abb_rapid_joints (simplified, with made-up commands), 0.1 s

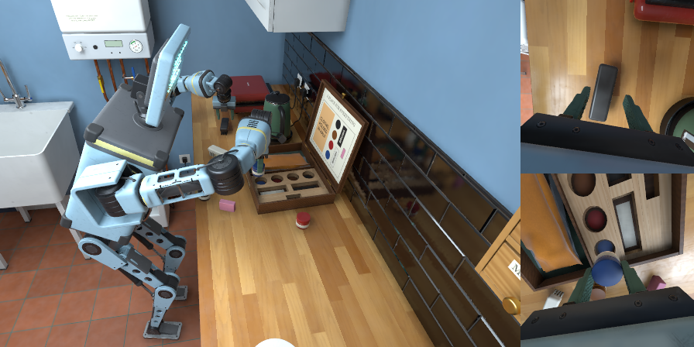R joints 130 2 -90 77 -77 93 -114, 498 54 111, -1 1 -100, 14 -99 -1, 49. L joints 140 96 -99 126 -99 109 -65, 336 518 76, 1 27 -96, 100 -2 0, 59. Torso joints 397. Base. Camera 457 -986 885, 4 79 -62, 100 -2 3
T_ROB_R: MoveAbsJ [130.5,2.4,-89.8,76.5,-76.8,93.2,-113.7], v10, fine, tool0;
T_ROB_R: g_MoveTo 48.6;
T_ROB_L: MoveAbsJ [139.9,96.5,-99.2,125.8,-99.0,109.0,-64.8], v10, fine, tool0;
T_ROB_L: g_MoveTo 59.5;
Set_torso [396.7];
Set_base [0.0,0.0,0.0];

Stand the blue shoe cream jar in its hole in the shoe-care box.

T_ROB_R: MoveAbsJ [128.5,1.1,-91.1,74.0,-78.8,91.5,-115.4], v150, fine, tool0;
T_ROB_R: g_MoveTo 38.8;
Set_base [0.0,0.1,0.0];
